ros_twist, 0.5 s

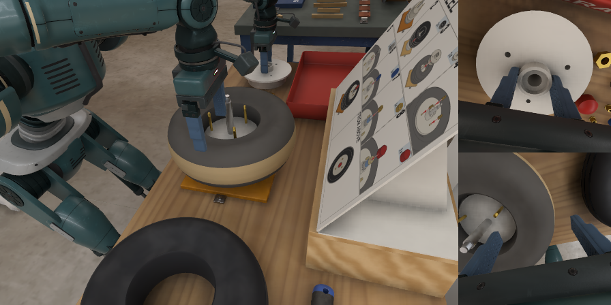R 480 -113 192, 1 -1 -100, 0 -100 1, 97. L 463 404 54, 0 0 -100, -1 -100 0, 44. Base. Camera 685 -541 529, -29 70 -65, 95 30 -10

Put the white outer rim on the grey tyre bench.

right_twist: {linear: {x: 0.000, y: 0.000, z: 0.000}, angular: {x: 0.00, y: 0.00, z: 0.00}}
right_gripper: {position: 0.097}
left_twist: {linear: {x: 0.000, y: 0.000, z: -0.005}, angular: {x: 0.00, y: 0.00, z: 0.00}}
left_gripper: {position: 0.062}
cmd_vel: {linear: {x: 0.000, y: 0.000}, angular: {z: 0.000}}
